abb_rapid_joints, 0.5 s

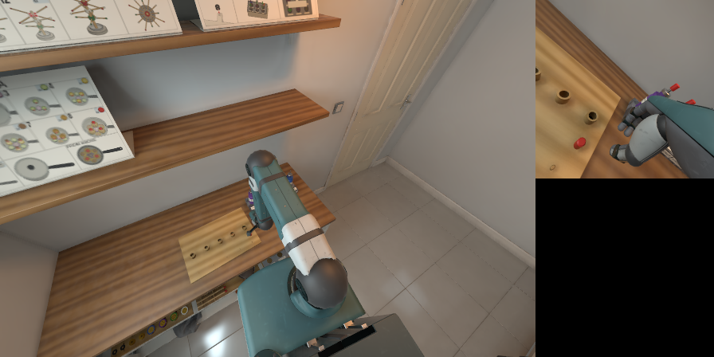R joints -6 73 116 -46 0, 489 61 95, 0 0 -100, 99 11 0, 26, tips 15 26 124, 21 68 126, 4 68 125. Torso joints 931. Base. Camera 13 148 1059, 61 -21 -76, -33 -94 0
MoveAbsJ [-6.1,72.9,115.7,-45.7,-0.3], vmax, fine, tool0;
g_MoveTo 26.2;
Set_thumb [14.6,26.5,124.4];
Set_index [21.0,67.7,125.8];
Set_middle [4.3,67.5,125.0];
Set_torso [931.3];
Set_base [0.0,0.0,0.0];

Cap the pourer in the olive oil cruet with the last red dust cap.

MoveAbsJ [-12.2,79.1,113.4,-49.6,0.0], vmax, fine, tool0;
g_MoveTo 26.3;
Set_thumb [14.7,26.2,124.4];
Set_index [21.0,67.4,125.7];
Set_middle [4.4,67.1,125.7];
Set_base [0.2,0.0,0.0];
